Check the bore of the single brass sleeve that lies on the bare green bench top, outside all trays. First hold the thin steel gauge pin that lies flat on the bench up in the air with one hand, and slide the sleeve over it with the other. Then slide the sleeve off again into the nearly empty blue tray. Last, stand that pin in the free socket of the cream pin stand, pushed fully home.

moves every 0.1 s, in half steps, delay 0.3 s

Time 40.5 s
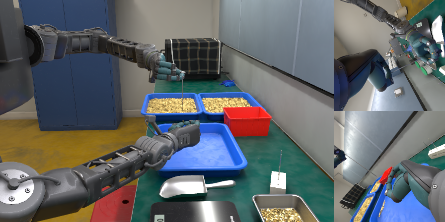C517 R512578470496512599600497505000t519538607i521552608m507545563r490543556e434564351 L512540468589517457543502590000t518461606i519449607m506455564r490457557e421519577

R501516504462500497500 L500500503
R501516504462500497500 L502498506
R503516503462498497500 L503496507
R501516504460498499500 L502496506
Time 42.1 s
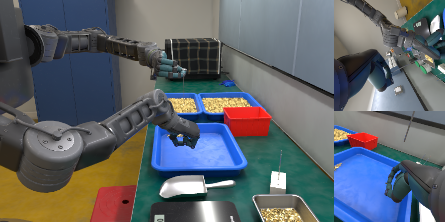C517 R513597472498593536599498511000t519538607i521552608m507545563r490543556e446554371 L513539472589517457543502590000t518461606i519449607m506455564r490457557e419518577

R498544504477500500500 L502494506
R498542504486500498500 L502496506
R500536500 L502498506
R500528500497500500500 L502498506
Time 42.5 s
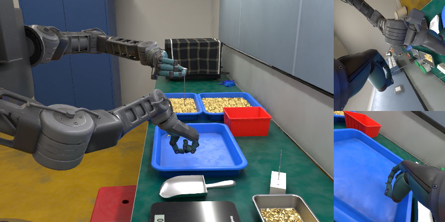C517 R514606472499600510599500512000t519538607i522552608m507545563r490543556e449549381 L514538473589517457543502590000t518461606i519449607m506455564r490457557e418520578

R500524500 L502498506
R500520500 L502498506
R500512500
hold
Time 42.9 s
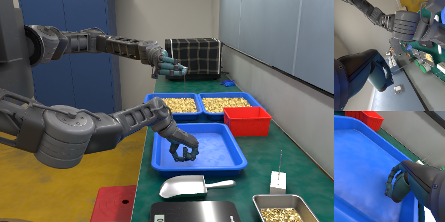C517 R514612472500600505599500511000t519538607i521552608m507545563r490543556e448551386 L514538474589517457543502590000t518461606i519449607m506455564r490457557e418519578

R500500500
hold
hold
R500504500
R500506500
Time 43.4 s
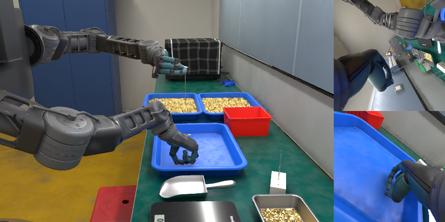C517 R514615472500600505599500511000t519538607i521552608m507545563r490543556e447552386 L515537475589517457543502590000t518461606i519449607m506455564r490457557e418519578

R500508500
R500508500
R500510500
R498510501
R498508501
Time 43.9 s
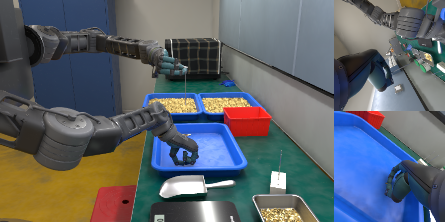C517 R514616472500600505599500511000t519538607i522552608m507545563r490543556e447552387 L515537475589517457543502590000t518461606i519449607m506455564r490457557e418519578

R500500500
hold
hold
hold
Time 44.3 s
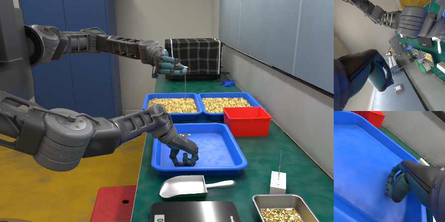C517 R514617472500600505599500511000t519538607i522552608m507545563r490543556e447553387 L515537475589517457543502590000t518461606i519449607m506455564r490457557e418519578

hold
hold
Rt502506496
Rt501503499i499497499
R498500501502498499500t500499500i500501500
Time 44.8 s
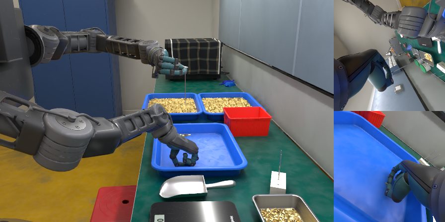C517 R514617472500600505599500511000t519538607i521552608m507545563r490543556e447553387 L515537475589517457543502590000t518461606i519449607m506455564r490457557e418519578

Rt500497500i501503500
R500500500500500500500t500495500i501505500
R502500499t499494500i499510500m500499504r500498504
Rt499496500m500498507r500497506
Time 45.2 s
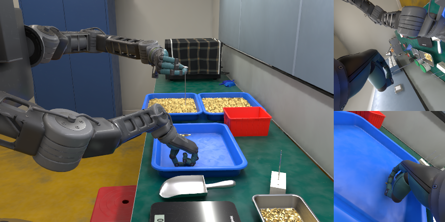C517 R513617472500600506599499512000t519538607i521552608m507545563r490543556e447553387 L515537475589517457543502590000t518461606i519449607m506455564r490457557e418519578

Ri497505500m500498507r500497507
Rm500500506r500499505
Ri498500500m500500505r500500504
hold
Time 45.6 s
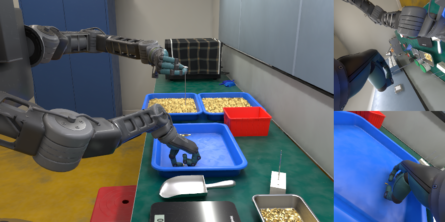C517 R514617472500600505599500512006t518532607i521562608m507543568r490541561e447553387 L515537475589517457543502590000t518461606i519449607m506455564r490457557e418519578

R500490500
R499476498
R499456496500498497500
R501438492501496494500
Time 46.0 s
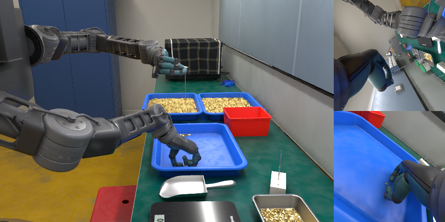C517 R514617472500600505599500512006t518531607i518562608m507543574r490540565e447553387 L515537475589517457543502590000t518461606i519449607m506455564r490457557e418519578

R503424488502496493500
R503422482501496492500e516470462
R520440464501494492500
R542464441501494489500
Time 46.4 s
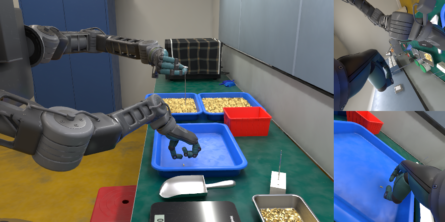C517 R514607471503600506599497514006t518531607i518562608m507543574r490540566e448551383 L515537475589517457543502590000t518461606i519449607m506455564r490457557e418519578

R557484424501494489500
R560494421501494489500 L500500497
R558498425501494489500e497490448 L519508482501494502500
R556498429501494489500 L543516461501486502500
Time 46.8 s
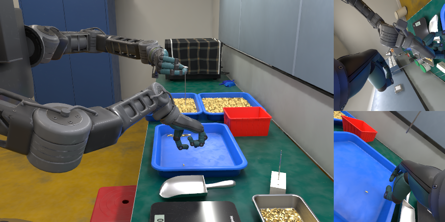C517 R520596462510599507598489517006t518531607i518562608m507543574r490540566e450546373 L515537475589517457543502590000t518461606i519449607m506455564r490457557e418519578

R550496437501496492500 L551514451501484502500
R540498450502498493500 L541510459500486500500i501504497
R528498465502498496500 L532510469500490500500t501495498i501505497
R525502467502498496500 L529512472500490503500t501494497m500500499r500500499
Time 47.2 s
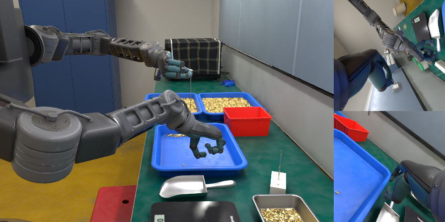C517 R532595447517598508596482521006t518531607i518562608m507543574r490540566e450544362 L520540470591518462538502593000t518461606i519449607m506455564r490457557e423522576

R530498463501496494500 L531510468500490503500t500497499i500503498
R540498450501496492500 L544512459500486500500i501504498e565434456
R550496437502496490500 L557518449501482502500t501495498i501505497e578434437
R558498425501494489500 L563524441503480503500t501494497i501506496e584444422
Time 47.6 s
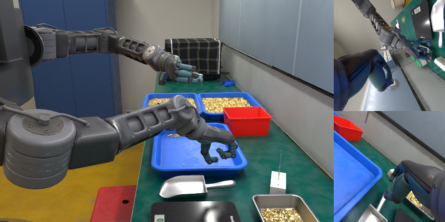C517 R538595439520597510595478523006t518531607i518562608m507543574r490540566e449544358 L527541463593518469531502595000t518461606i519449607m506455563r490457556e434519571

R561498420501494489500 L566522439503478503500
R560496421501494489500 L567524436503478503500t501493496i502507495
R560498421501494489500e504482489 L567524433501478502500t501492496
R561498423501494489500 L566524432501480502500i502508495
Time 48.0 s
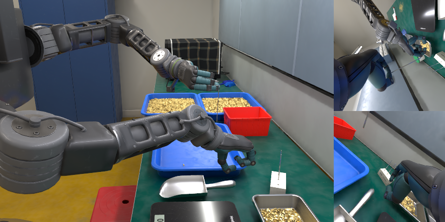C517 R549594425527596511592471526006t518531607i518562608m507543574r490540566e448543353 L539545453596519481519502598000t518461606i519449608m506455563r490457556e449506559

R561498423501494489500 L564522433501480502500
R550498437502496490500 L553518445501482502500
R536498453502496493500 L539516459500486503500e527492425
R528498465501498494500 L528518467501490504500e516466421
